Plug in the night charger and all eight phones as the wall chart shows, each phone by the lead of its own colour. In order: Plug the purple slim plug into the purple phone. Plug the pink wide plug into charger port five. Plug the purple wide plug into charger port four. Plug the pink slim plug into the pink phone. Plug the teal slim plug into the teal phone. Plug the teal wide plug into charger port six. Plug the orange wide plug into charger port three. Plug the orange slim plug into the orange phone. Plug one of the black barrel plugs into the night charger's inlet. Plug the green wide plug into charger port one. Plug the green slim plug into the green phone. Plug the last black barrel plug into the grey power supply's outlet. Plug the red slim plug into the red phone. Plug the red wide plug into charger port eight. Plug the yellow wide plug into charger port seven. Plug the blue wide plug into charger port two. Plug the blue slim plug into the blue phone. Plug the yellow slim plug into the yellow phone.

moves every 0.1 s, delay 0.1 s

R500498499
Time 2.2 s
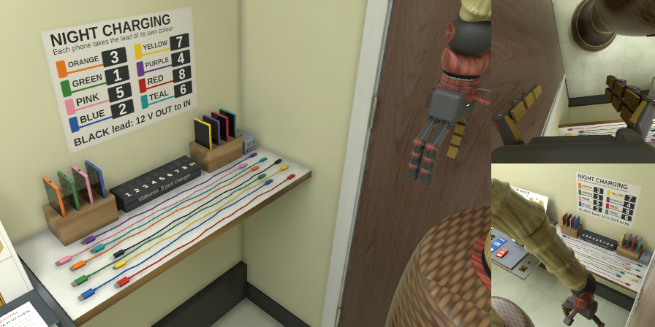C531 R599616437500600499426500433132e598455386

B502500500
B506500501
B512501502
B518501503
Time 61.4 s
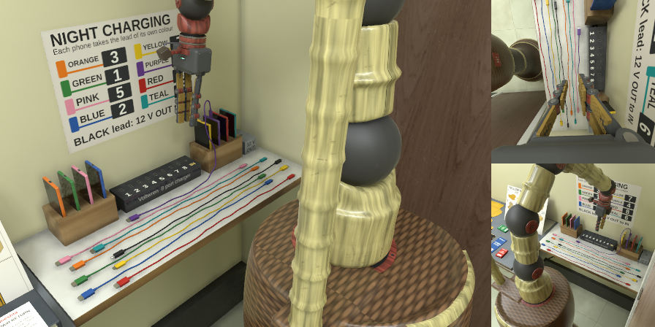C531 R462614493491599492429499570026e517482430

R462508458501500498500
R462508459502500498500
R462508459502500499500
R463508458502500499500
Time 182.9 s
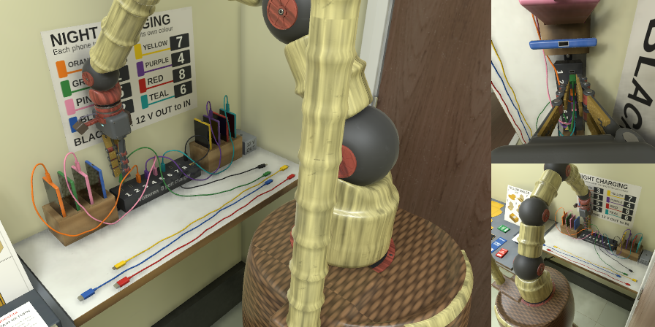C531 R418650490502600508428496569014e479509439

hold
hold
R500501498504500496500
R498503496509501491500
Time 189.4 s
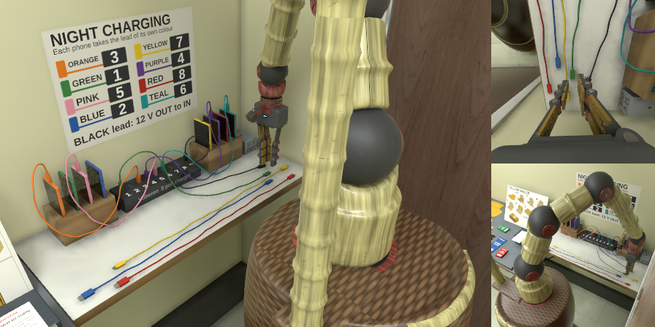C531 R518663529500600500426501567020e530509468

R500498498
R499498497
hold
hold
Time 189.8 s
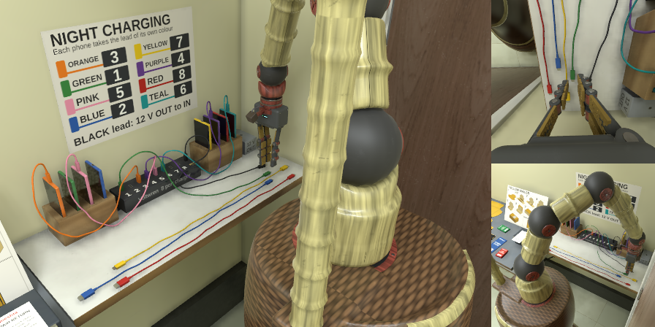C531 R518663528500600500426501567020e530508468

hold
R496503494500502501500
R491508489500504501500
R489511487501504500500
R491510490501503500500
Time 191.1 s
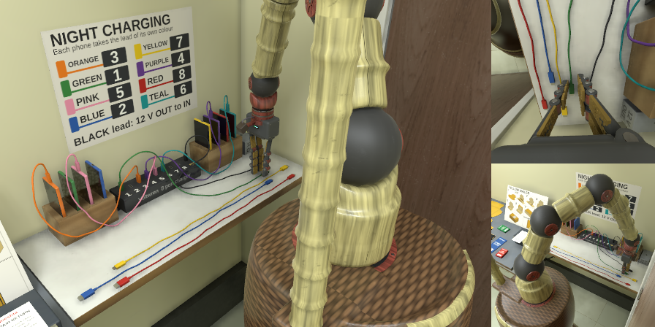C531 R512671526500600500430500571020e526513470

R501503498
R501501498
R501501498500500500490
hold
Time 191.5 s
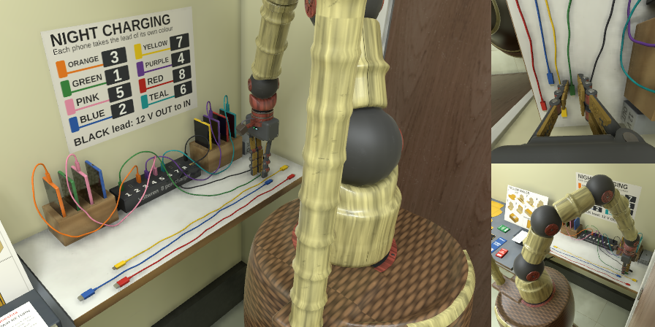C531 R512672526500600500430500571020e525514471

hold
hold
hold
hold
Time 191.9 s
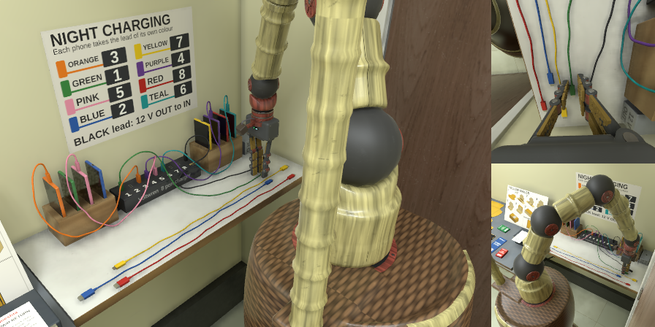C531 R512672526500600500430500571018e525514471

hold
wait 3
R500499499500500500504
R500498499500500501508
hold
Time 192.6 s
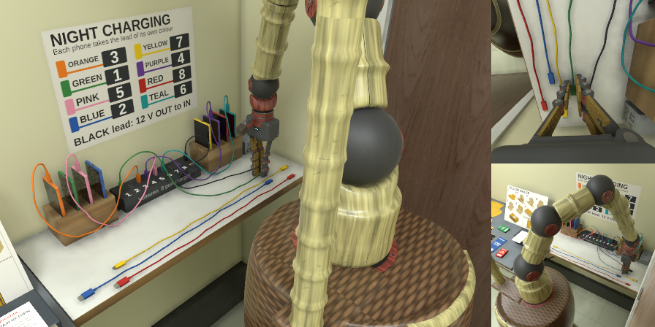C531 R512672526500600500430500571011e525514471

hold
hold
hold
hold
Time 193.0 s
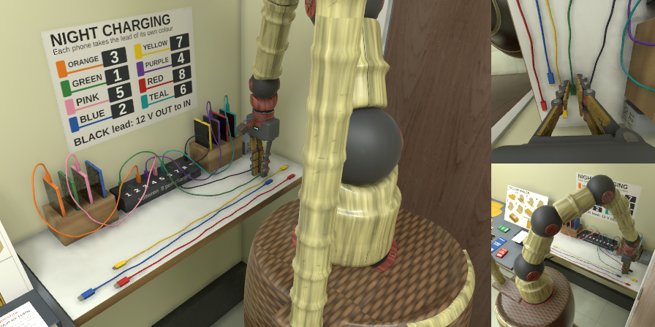C531 R512672526499600500430500571018e526514471

R500498499
R501493499
R501487500
R505482503
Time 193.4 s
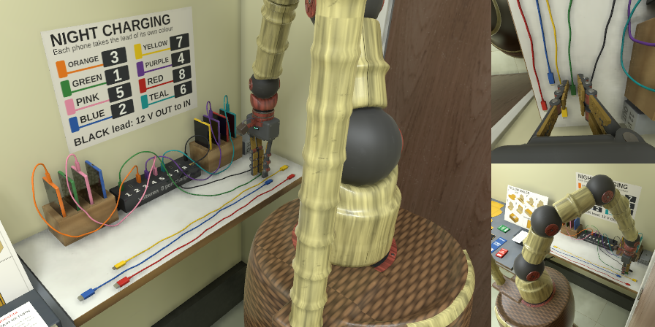C531 R512671526499600499430500571020e526513471

R508483506
R510484509
R510486509501500499500
R506491505
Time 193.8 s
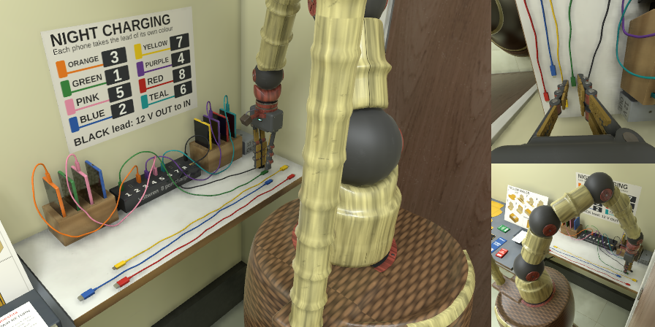C531 R515665528499600500430499571020e528510469

hold
hold
R500498499
hold
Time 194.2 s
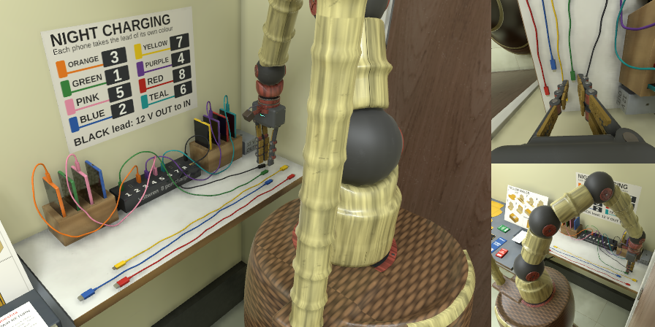C531 R516663530500600500430500571020e529509469

R498501496
R493507491499498500500
R490511489499497500500
R490512490500497500500
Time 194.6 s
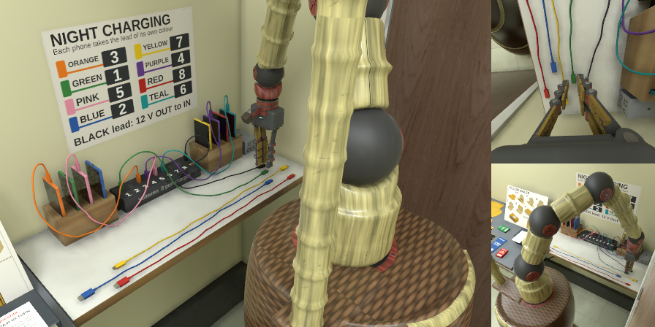C531 R515665528500600499428500570020e528510469

R494510493
R498509495500499500500
R500508499
R500507499
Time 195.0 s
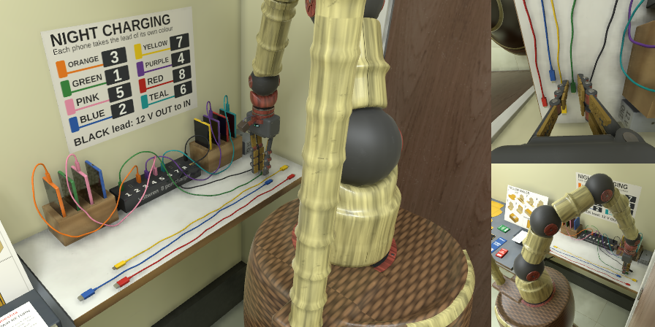C531 R513670526500600499427500568020e526512470

R500505499
hold
R500501499500500500490
hold
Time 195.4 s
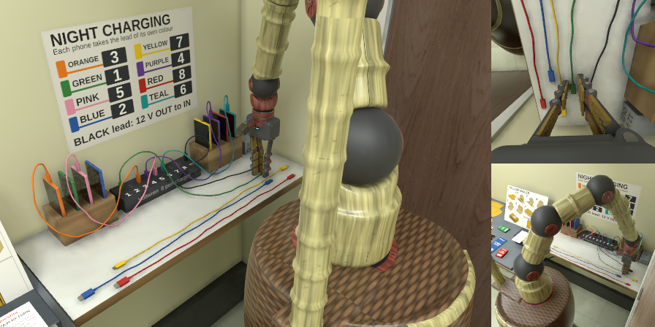C531 R513672526500600500427500568019e526514471

Re497499507
hold
hold
R500500498
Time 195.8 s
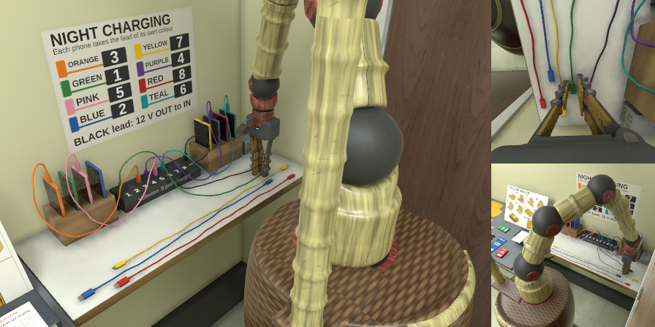C531 R513672526500600500427500568014e525514472

hold
hold
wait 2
R497485494
R493470490
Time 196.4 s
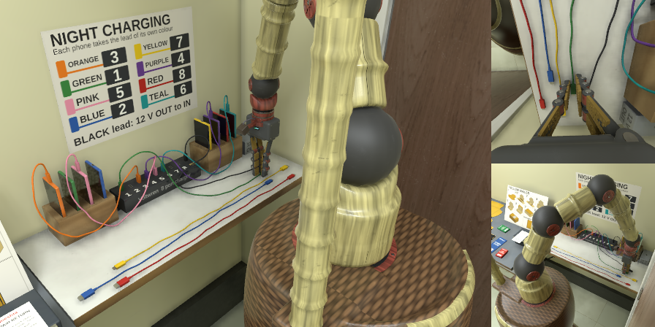C531 R512672526500600499427500568011e525514472

R486454488
R481450485
R472452485498500503500
R464459484495500505500
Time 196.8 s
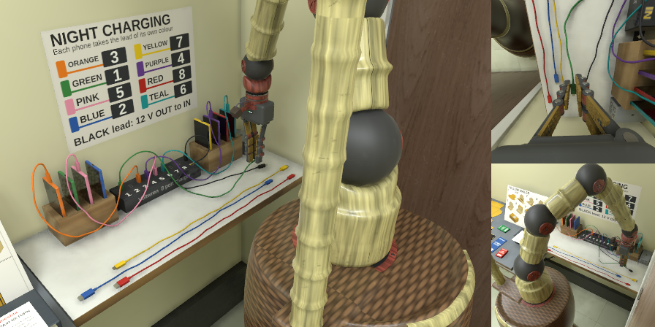C531 R506655521500600500427500568011e524503462

R457467485492501506500
R451471486492501507500
R448474486492501508500
R449474487492501508500
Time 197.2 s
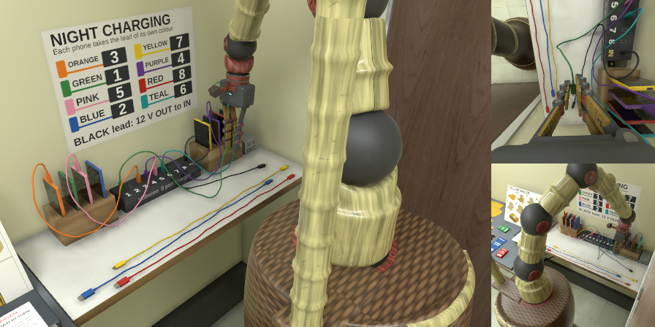C531 R489642515492599491427500569011e521496455

R450478495490501509500
R452482506489500510500
R457490519489500511500
R463495529489500512500
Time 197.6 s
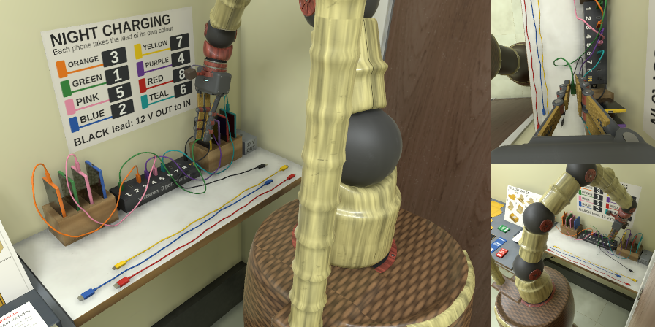C531 R469634515481596478428501569011e515498457

R471499534489500512500
R480499537490500511500
R496500532494501507500
R510499524
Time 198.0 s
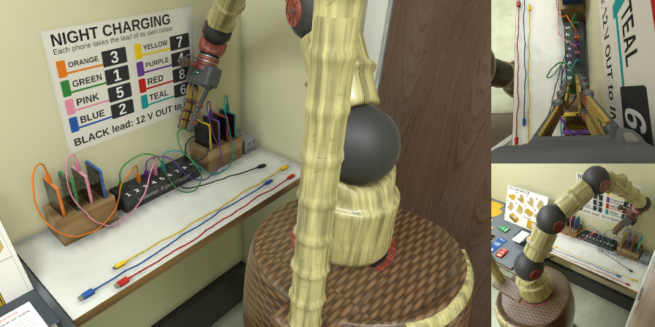C531 R458634529468588465427501569011e512511471

R514496514
R510493508
R505492505501500500500
R503491504502500499500
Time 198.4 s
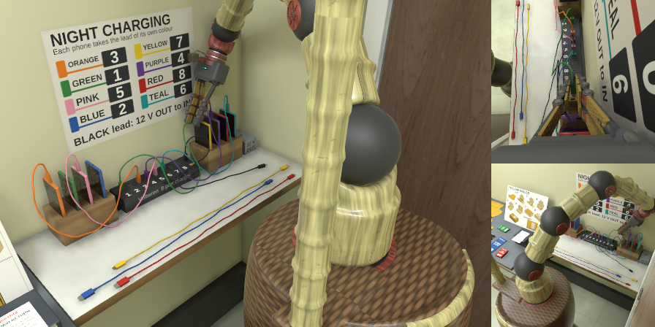C531 R462633535466587465428500569011e515515476

R503489503505500496500
R504488503509500492500
R504490502512500489500
R503494501513500487500
